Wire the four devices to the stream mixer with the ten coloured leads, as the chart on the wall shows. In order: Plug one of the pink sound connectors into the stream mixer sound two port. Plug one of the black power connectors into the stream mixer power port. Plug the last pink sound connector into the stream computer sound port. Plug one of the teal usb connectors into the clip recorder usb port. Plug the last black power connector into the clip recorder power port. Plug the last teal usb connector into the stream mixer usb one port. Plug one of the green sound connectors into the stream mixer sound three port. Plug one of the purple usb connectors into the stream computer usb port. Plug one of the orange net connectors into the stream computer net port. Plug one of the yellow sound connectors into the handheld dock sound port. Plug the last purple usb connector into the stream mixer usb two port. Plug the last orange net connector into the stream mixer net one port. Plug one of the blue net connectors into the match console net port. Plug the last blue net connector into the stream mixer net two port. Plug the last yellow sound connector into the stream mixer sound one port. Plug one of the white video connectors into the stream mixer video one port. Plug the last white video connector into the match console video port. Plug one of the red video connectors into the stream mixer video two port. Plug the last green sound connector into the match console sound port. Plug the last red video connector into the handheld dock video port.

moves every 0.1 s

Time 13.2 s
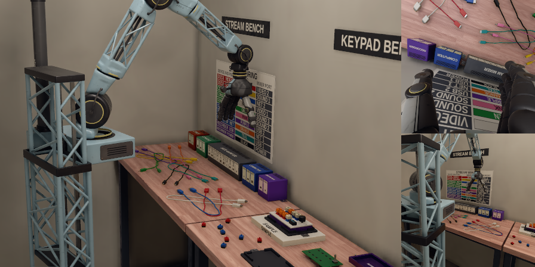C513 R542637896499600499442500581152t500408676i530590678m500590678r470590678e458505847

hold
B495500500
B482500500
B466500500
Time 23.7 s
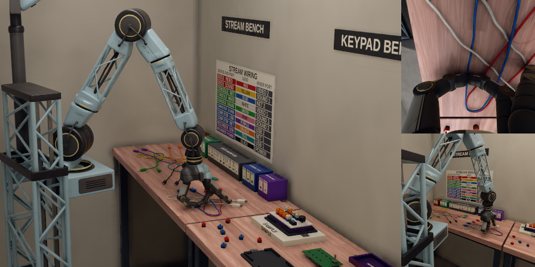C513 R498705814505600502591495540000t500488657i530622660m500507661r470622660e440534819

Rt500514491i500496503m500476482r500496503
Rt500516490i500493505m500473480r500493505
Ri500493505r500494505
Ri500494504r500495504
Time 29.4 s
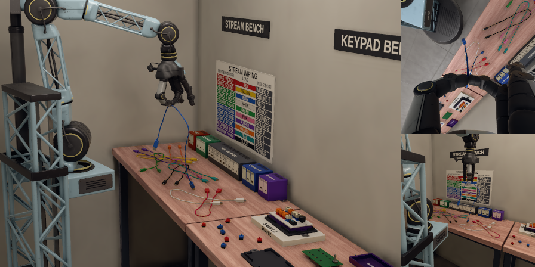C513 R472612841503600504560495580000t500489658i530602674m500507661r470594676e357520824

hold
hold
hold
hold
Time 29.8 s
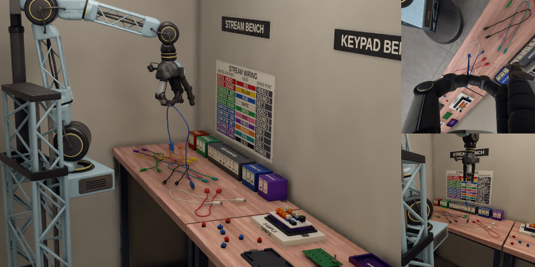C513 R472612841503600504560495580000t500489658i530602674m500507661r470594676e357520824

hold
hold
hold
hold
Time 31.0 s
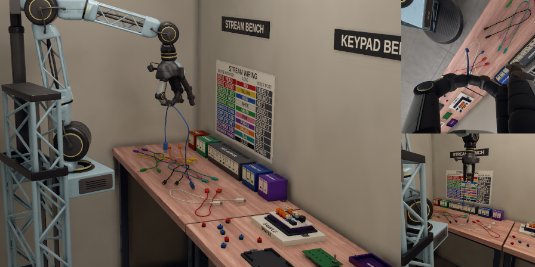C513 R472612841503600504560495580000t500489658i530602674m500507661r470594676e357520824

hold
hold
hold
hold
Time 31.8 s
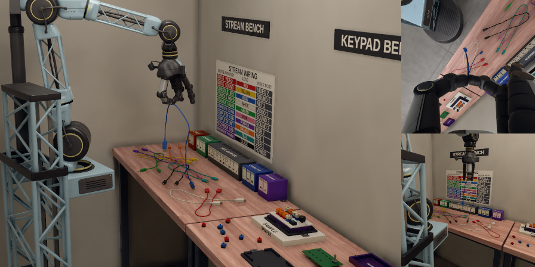C513 R474610843503600504556495583000t500489658i530602674m500507661r470594676e359520824

R516481529500485500500
R517478534500482500500
R516479537500480500500
R508484541500476500500
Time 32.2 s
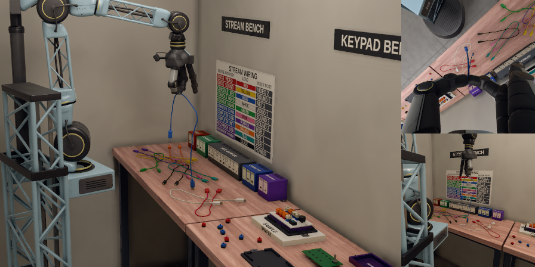C513 R481601857501600504534496594000t500489658i530602674m500507661r470594676e368519825

R499489543501471500500
R489494544501468500500
R485497543501467499500
R483500543500466499500
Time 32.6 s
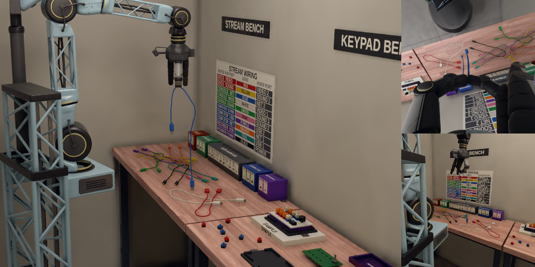C513 R478598875499600505491495599000t500489658i530602674m500507661r470594676e372519825

R483500543500466500500
R483500543500466500500
R482499543501467500500
R482499543501467500500
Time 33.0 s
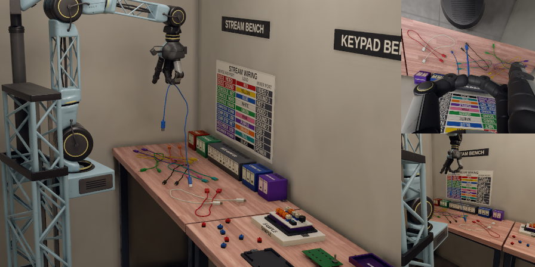C513 R472598890498600504450496586000t500489658i530602674m500507661r470594676e376518826

R483500544500466501500
R483500543500466500500
R482500543501467500500
R479500542501467500500
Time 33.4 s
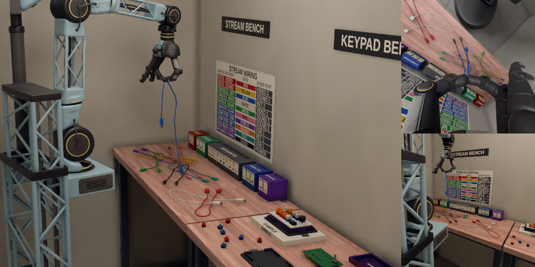C513 R464598911496600502412495548000t500489658i530602674m500507661r470594676e382518830

R479501542500467500500
R479502541500467500500
R477502540501467500500
R477501540501467500500
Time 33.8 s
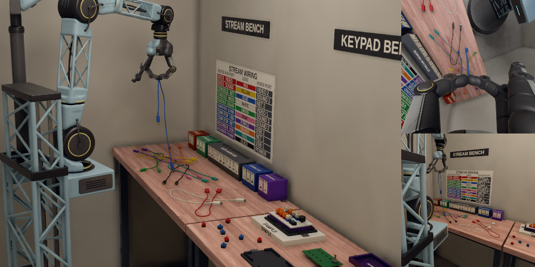C513 R455599928495600499400495501000t500489658i530602674m500507661r470594676e389519836

R477502541501467500500
R478502542500468500500
R478503541500469500500
R478507539501473501500
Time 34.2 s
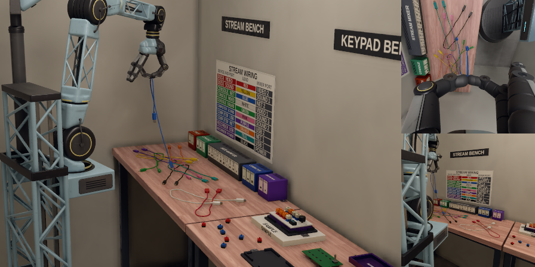C513 R446600945496600497410495456000t500489658i530602674m500507661r470594676e396521844

R478515535501481501500
R482526528501495500500
R485535522500507500500
R487540516500514500500
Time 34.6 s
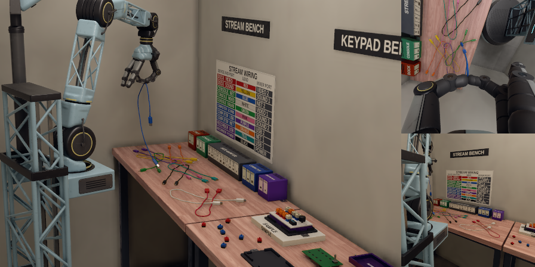C513 R438610958496600496416494446000t500489658i530602674m500507661r470594676e402523852

R488542515501517500500e510504511
R488542514501518500500
R488541514501518500500
R489540514501517500500
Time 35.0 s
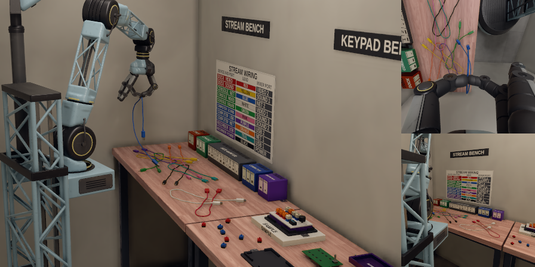C513 R433627964495600498405495468000t500489658i530602674m500507661r470594676e406525858

R489537513501515500500
R492528509501512500500
R494518506500508501500
R497508503500504500500
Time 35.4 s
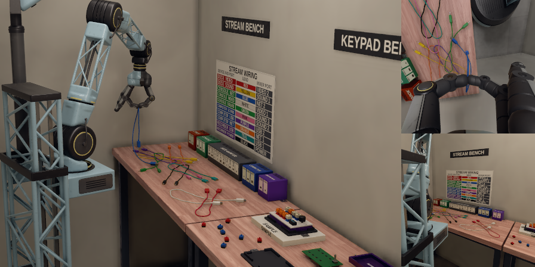C513 R430639968495600499401495485000t500489658i530602674m500507661r470594676e408528864

hold
R500500499501500500500
hold
hold
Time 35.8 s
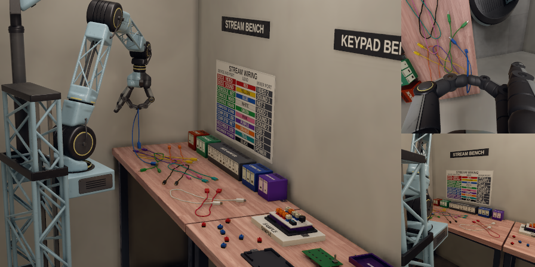C513 R429640968495600499401495486000t500489658i530602674m500507661r470594676e408528864

hold
hold
R500499500
hold
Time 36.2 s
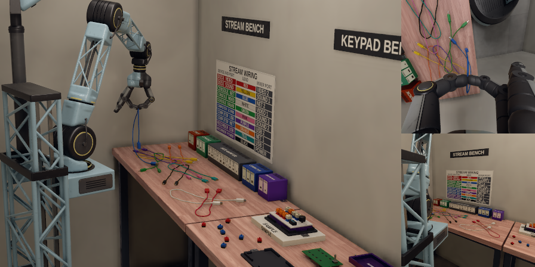C513 R430640968495600499401495486000t500489658i530602674m500507661r470594676e408528864

hold
hold
hold
hold
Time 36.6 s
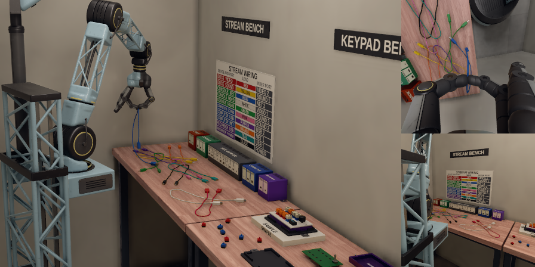C513 R429640968495600499401495486000t500489658i530602674m500507661r470594676e408528864

R496503506500504500500
R490507513500509500500
R483512521500514500500
R479515526500518500500
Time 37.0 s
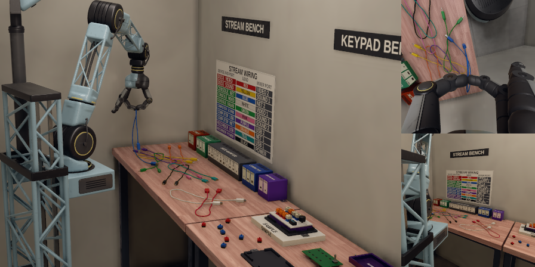C513 R426643973495600500400495497000t500489658i530602674m500507661r470594676e408529868

R478517530500520500500
R479520532500518500500
R490526529500508500500
R501533524501496500500
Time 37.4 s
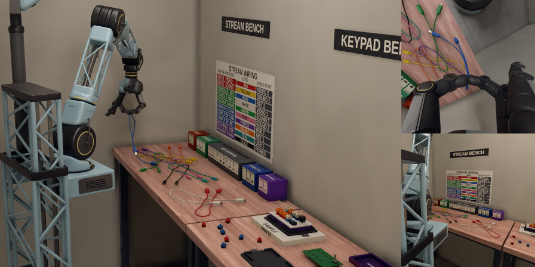C513 R418651986495600500402495520000t500489658i530602674m500507661r470594676e409535880

R508537521501486501500
R506537521501482501500
R500536524501482500500
R493534526501484499500
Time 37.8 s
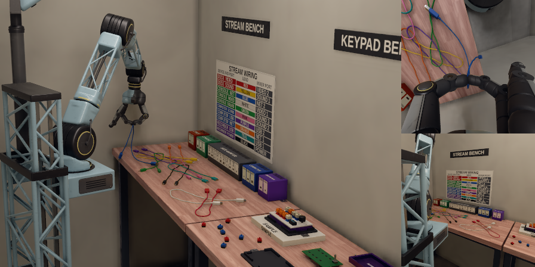C513 R420667995494600499400494498000t500489658i530602674m500507661r470594676e417544893

R488532528501485499500
R487532528501485500500
R486532528501485500500
R487532528501486500500
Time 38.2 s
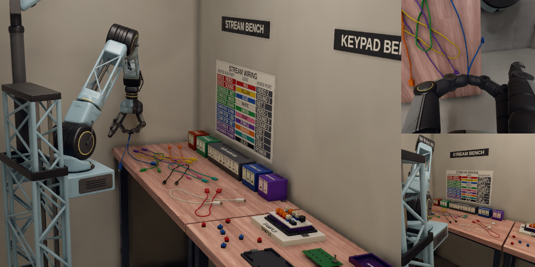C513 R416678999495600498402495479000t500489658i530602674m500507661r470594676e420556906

R487531528501486500500
R487532528500486500500e497531530
R488531527501486500500
R487529526501487500500
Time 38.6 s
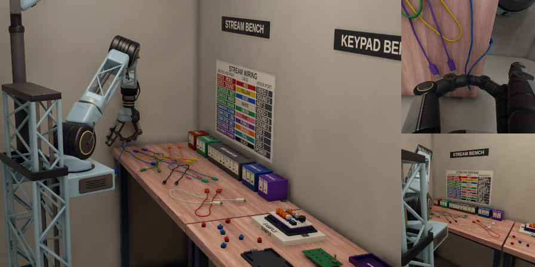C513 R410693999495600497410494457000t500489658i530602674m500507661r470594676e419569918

R490525522501489499500
R491521518501491499500
R493516514501492500500
R495512510501494500500m500472478
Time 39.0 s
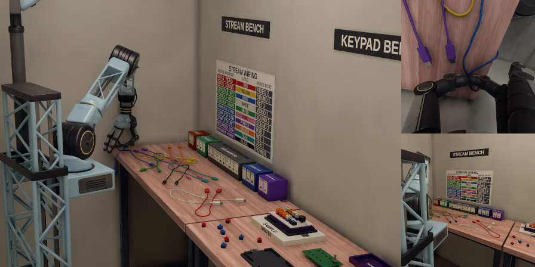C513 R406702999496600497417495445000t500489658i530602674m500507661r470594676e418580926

R498507506t500510493m500480485r500508496
Rt500499498i500513492m500498494r500520489
Rt500490501i500520486m500511498r500519489
Rt500489501i500518487m500514499r500520487
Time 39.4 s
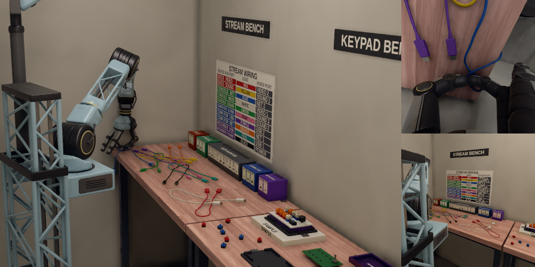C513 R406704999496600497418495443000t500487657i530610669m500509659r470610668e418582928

Rt500490502i500510492m500513501r500514489
Rt500495500i500505496m500506501
Ri500505495
Rr500503497
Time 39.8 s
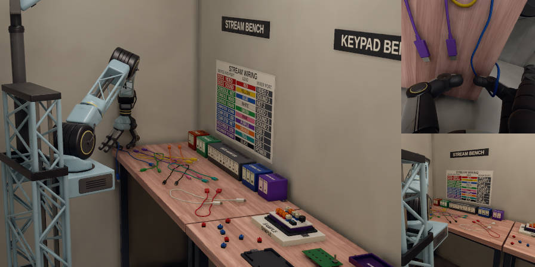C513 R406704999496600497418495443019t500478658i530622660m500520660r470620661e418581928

Ri500503497r500503497
Ri500505496
Rt500501500r500503497
Rr500503497
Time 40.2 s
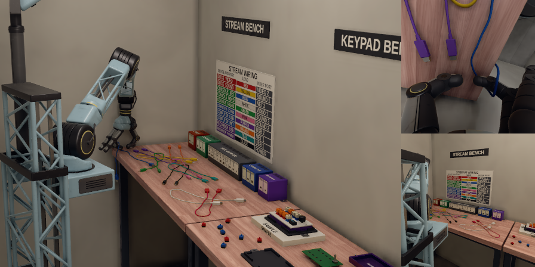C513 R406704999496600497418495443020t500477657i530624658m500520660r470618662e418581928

Ri500501499m500499501r500506494
hold
hold
hold
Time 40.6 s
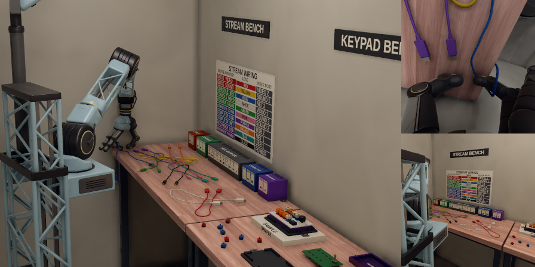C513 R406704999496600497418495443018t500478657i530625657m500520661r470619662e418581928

hold
hold
Rm500500499
hold
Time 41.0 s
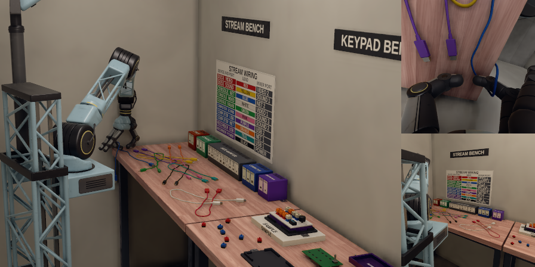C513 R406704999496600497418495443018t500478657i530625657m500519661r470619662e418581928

hold
hold
hold
hold
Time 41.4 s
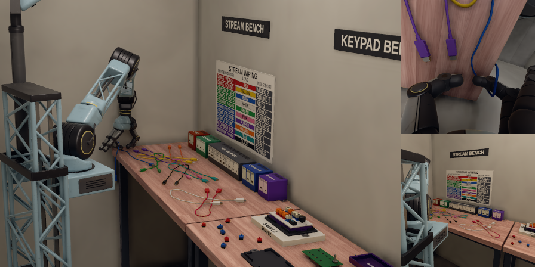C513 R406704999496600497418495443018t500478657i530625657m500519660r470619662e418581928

R500496500t500501500m500499500
R500493500t500505500m500495500
R500491500
R500493499m500495500
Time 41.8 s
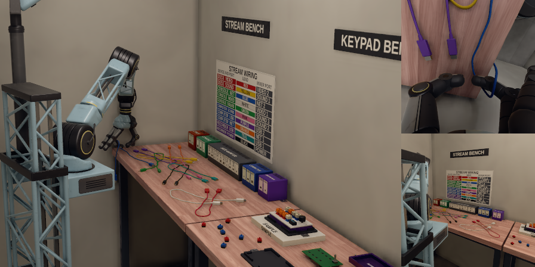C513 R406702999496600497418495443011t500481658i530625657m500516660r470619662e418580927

Rt500503500m500495500
R500498499t500503500m500495500
R500492498t500504500m500495500
R500484495t500504500m500495500
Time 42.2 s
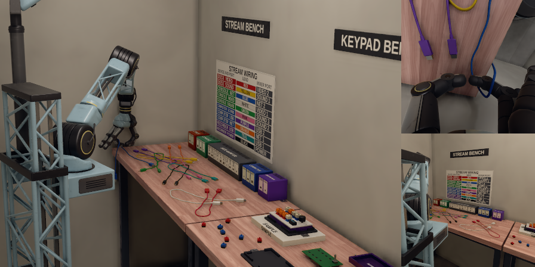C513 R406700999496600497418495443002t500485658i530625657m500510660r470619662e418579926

R500475492t500504500m500495500
R500470490t500504500m500495500
R500467490t500504500m500495500
R500467489t500505499
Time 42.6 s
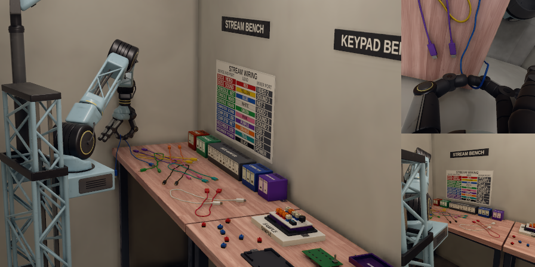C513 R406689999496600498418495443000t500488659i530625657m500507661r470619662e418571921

R502468489499501500500t500505499
R503468489t500506499
R503469488499502500500t500506499m500495498
R503469488500503501500t500501498m500496497
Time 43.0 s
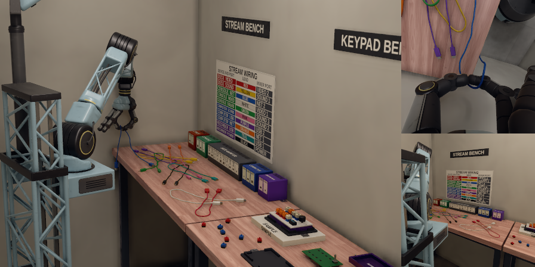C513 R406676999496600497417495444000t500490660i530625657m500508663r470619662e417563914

R505469488500504501500t500507494i500497502m500485490r500504497
R506469488500504500500t500514489i500494505m500475482r500501500
R505469488499504500500t500518487i500493506m500470477r500496503
R505467487499505500500i500492506r500492507
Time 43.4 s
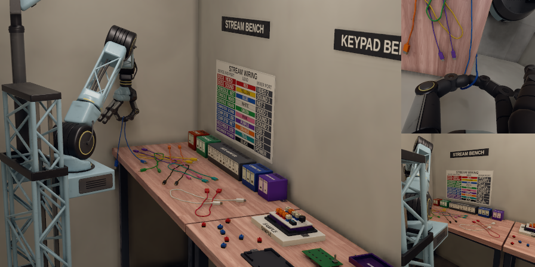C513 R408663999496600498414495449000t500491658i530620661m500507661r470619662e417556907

R507467487499505500500i500492506r500492506
R507470487500505500500i500492506r500494504
R508471487500505500500i500492505r500495503
R512474487499505500500i500492505r500494503
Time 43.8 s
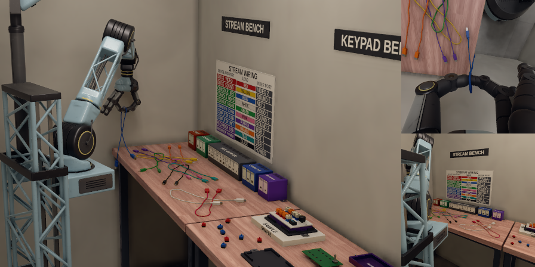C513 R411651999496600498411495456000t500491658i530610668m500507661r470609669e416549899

R515479488499505500500i500492505r500494503
R516484489500504500500i500492505r500493504
R516487490500504500500i500492504r500492504
R518488490500504500500i500495502
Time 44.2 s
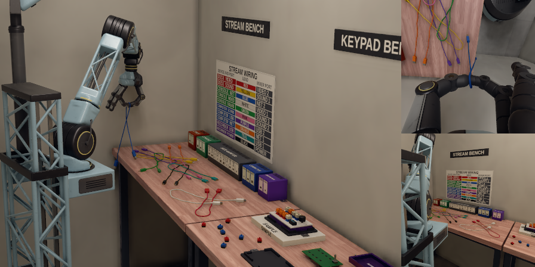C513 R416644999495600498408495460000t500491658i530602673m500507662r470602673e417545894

R518491492499504500500i500497501
R514497493499503500500i500496501r500496502
R508500496
R503499498500501500500i500498501
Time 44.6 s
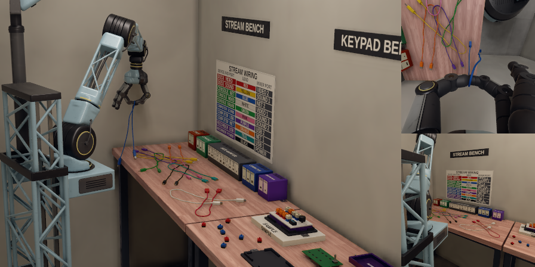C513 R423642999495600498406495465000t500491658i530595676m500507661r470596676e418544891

Rr500499500
hold
R500501500
hold
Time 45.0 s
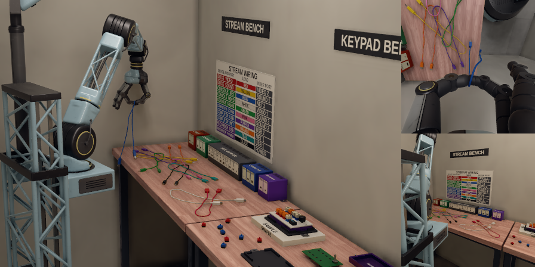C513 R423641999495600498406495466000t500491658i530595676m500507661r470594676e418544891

hold
hold
hold
hold
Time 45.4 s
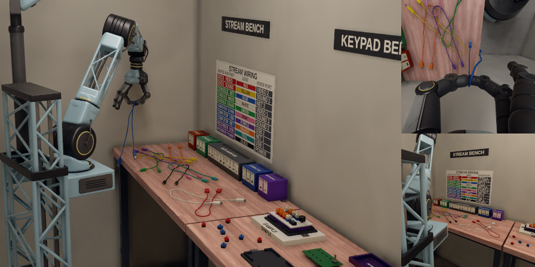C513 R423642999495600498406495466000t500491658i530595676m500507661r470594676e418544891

hold
hold
hold
hold
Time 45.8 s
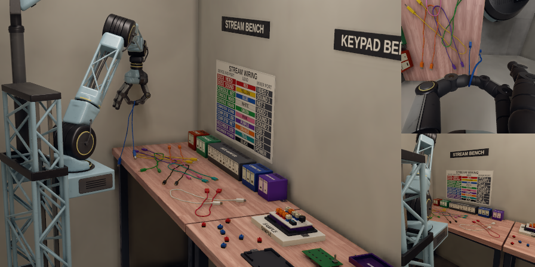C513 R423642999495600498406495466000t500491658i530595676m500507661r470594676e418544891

hold
hold
hold
hold
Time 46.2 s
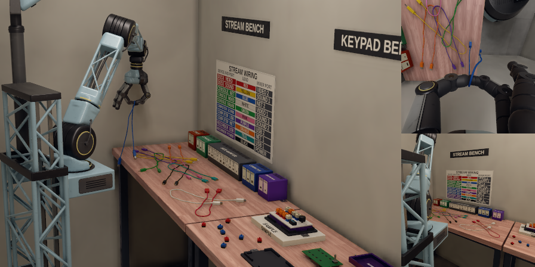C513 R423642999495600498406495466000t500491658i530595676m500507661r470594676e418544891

hold
hold
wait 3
R500492498
R500484497
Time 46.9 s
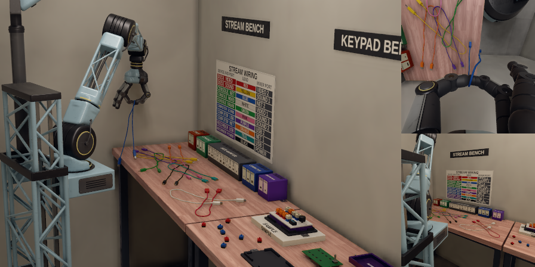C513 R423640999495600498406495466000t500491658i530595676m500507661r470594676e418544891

R501478496
R501477496
R502478495500501500500
R502479493500503500500
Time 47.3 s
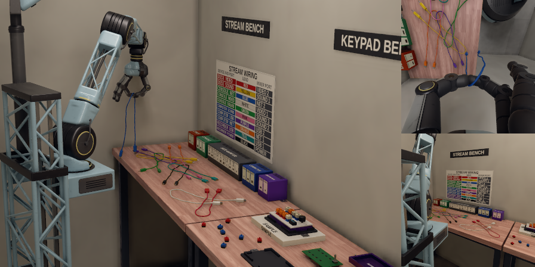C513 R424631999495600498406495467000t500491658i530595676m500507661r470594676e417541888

R506482487500509500500
R509486481500515500500
R511492476500520501500
R512497475500522501500
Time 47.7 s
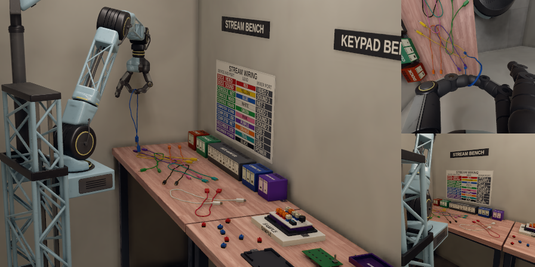C513 R427626992495600500401495489000t500491658i530595676m500507661r470594676e414536880

R513501474499523500500
R513501474499524500500
R513500474499524500500
R512500474500523500500
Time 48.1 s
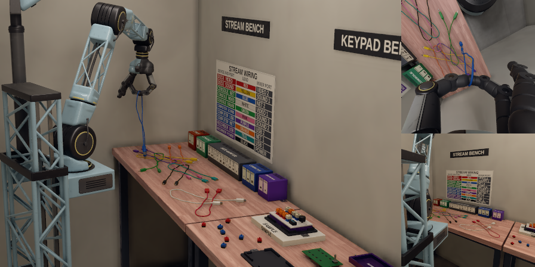C513 R432626981495600501403495523000t500491658i530595676m500507661r470594676e411531872

R512501474500523500500
R512501474500523500500
R513503474500523501500
R511507476500521501500
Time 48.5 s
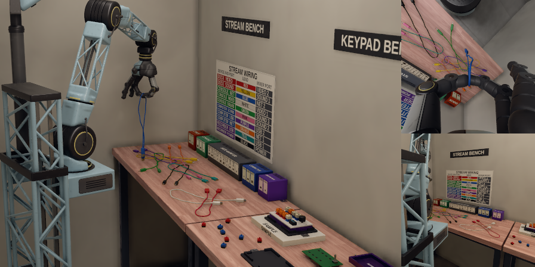C513 R437627971495600503416494553000t500491658i530595676m500507661r470594676e406527863

R508513480499517500500
R505517485499512500500
R503521490499508500500
R502522492500506500500
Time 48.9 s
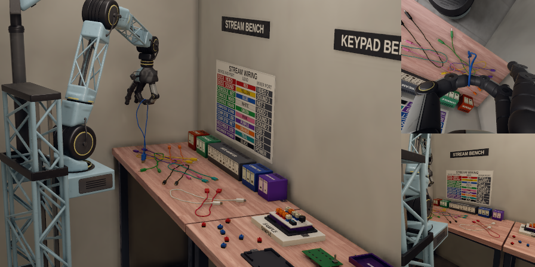C513 R439635965496600503426495567000t500491658i530595676m500507661r470594676e405526860

R500522494500504500500
R499521494500503500500
R500519496500502500500
R500516496500502500500
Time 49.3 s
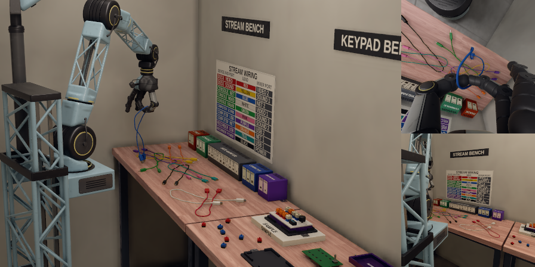C513 R439643963496600503429495570000t500491658i530595676m500507661r470594676e406526861

R500509498
hold
R500500500
hold
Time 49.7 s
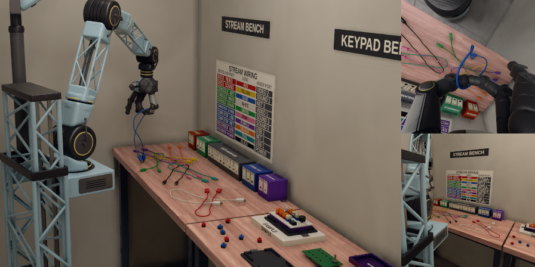C513 R439645962496600503429495570000t500491658i530595676m500507661r470594676e406526861

hold
hold
hold
hold
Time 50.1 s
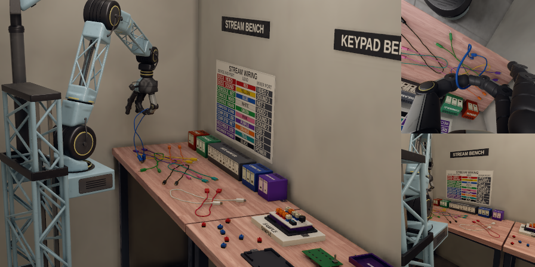C513 R439645962496600503429495570000t500491658i530595676m500507661r470594676e406526861

hold
hold
hold
R500498500
